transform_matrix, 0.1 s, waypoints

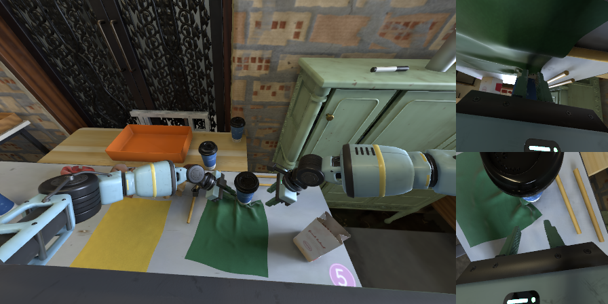R 461 -141 93, 8 36 -93, 98 -22 0, 48. L 495 3 33, 1 -71 -70, 100 -2 3, 17. Base. Head 3 45. Camera 162 4 629, 71 4 -71, 5 -100 0
right matrix: 0.201 0.976 0.084 0.461 0.906 -0.218 0.363 -0.141 0.373 0.003 -0.928 0.093; gripper: 0.048
left matrix: 0.036 0.999 0.013 0.495 0.699 -0.015 -0.715 0.003 -0.714 0.035 -0.699 0.033; gripper: 0.017
base: 0.000 0.000 0.000
head: 0.054 0.786

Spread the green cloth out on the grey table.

right matrix: 0.199 0.976 0.085 0.481 0.906 -0.216 0.363 -0.140 0.373 0.005 -0.928 0.163; gripper: 0.060
left matrix: 0.032 0.999 0.016 0.496 0.700 -0.011 -0.714 0.004 -0.714 0.034 -0.700 0.033; gripper: 0.032
head: 0.059 0.786
